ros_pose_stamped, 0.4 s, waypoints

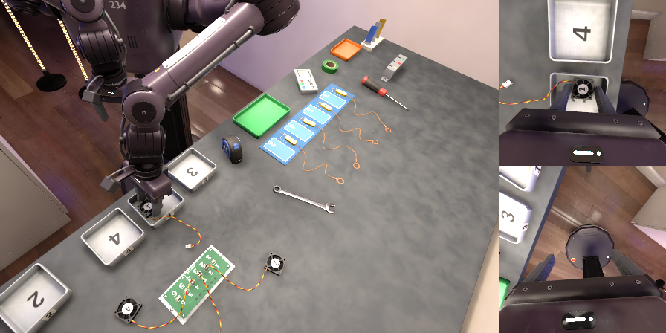R 303 52 97, 0 0 -100, 0 -100 0, 110. L 506 150 21, 16 -13 -98, -61 -79 0, 48. Camera 822 373 656, -59 2 -81, -7 99 8
right_pose: {position: {x: 0.3028, y: 0.0517, z: 0.0970}, orientation: {x: 1.000, y: 0.000, z: -0.001, w: 0.001}}
right_gripper: {position: 0.1100}
left_pose: {position: {x: 0.5061, y: 0.1502, z: 0.0209}, orientation: {x: 0.941, y: -0.322, z: 0.099, w: 0.034}}
left_gripper: {position: 0.0478}

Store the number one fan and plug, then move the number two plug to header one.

right_pose: {position: {x: 0.3029, y: 0.0519, z: 0.0970}, orientation: {x: 1.000, y: 0.000, z: -0.001, w: 0.001}}
left_pose: {position: {x: 0.5063, y: 0.1506, z: 0.0300}, orientation: {x: 0.942, y: -0.318, z: 0.099, w: 0.035}}
